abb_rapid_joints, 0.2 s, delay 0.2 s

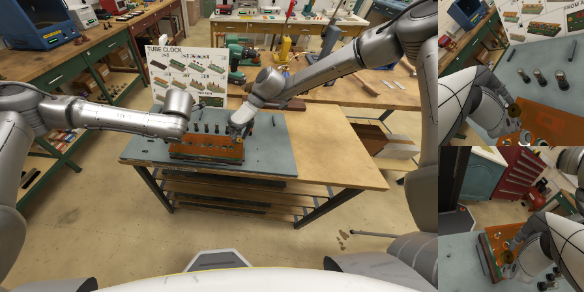R joints 104 51 -132 94 -11 48 65, 551 -120 90, 0 0 -100, -49 87 0, 15, tips 15 28 134, 16 73 136, 6 47 80, -11 43 71. L joints 78 48 -86 124 52 -102 133, 600 139 88, 0 0 -100, -77 -64 0, 15, tips 15 -29 134, 16 -73 136, 6 -47 80, -11 -44 71. Torso joints 719. Base. Head -4 50. Camera 133 -5 553, 64 -5 -77, -7 -100 0
T_ROB_R: MoveAbsJ [104.3,51.4,-131.6,94.0,-11.1,47.8,64.6], vmax, fine, tool0;
T_ROB_R: g_MoveTo 15.4;
T_ROB_R: Set_thumb [14.9,28.3,134.2];
T_ROB_R: Set_index [16.1,72.9,135.5];
T_ROB_R: Set_middle [6.3,46.8,79.9];
T_ROB_R: Set_ring [-10.7,43.4,71.2];
T_ROB_L: MoveAbsJ [78.3,47.5,-86.3,124.0,52.4,-102.4,133.2], vmax, fine, tool0;
T_ROB_L: g_MoveTo 14.8;
T_ROB_L: Set_thumb [15.0,-28.7,133.9];
T_ROB_L: Set_index [16.3,-72.7,135.6];
T_ROB_L: Set_middle [6.4,-46.6,79.8];
T_ROB_L: Set_ring [-11.0,-44.0,70.8];
Set_torso [718.9];
Set_base [0.0,0.0,0.0];
Set_head [-4.1,49.8];

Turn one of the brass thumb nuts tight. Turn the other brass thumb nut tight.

T_ROB_R: MoveAbsJ [104.1,51.3,-131.6,93.9,-11.1,47.8,64.5], vmax, fine, tool0;
T_ROB_R: g_MoveTo 14.8;
T_ROB_R: Set_thumb [15.1,28.2,133.9];
T_ROB_R: Set_index [16.5,71.6,135.5];
T_ROB_R: Set_middle [6.2,47.0,80.2];
T_ROB_R: Set_ring [-10.7,43.4,71.3];
T_ROB_L: MoveAbsJ [78.3,47.7,-86.3,123.9,52.5,-102.3,132.9], vmax, fine, tool0;
T_ROB_L: Set_thumb [15.3,-29.3,134.5];
T_ROB_L: Set_index [16.7,-72.1,135.5];
T_ROB_L: Set_middle [6.2,-46.7,80.0];
T_ROB_L: Set_ring [-10.9,-44.0,70.9];
Set_base [0.1,0.1,0.0];
